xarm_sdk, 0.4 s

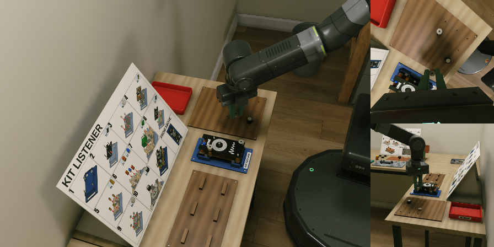R 241 -474 82, -1 0 -100, -70 72 0, 15. Camera 978 -239 995, -55 -31 -78, -41 91 -8
arm.set_servo_cartesian([241.1, -474.3, 81.9, 179.7, -0.3, -135.9])
arm.set_gripper_position(115)

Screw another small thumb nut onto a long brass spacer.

arm.set_servo_cartesian([298.0, -451.1, 82.7, 179.9, -0.1, -101.7])
arm.set_gripper_position(1)
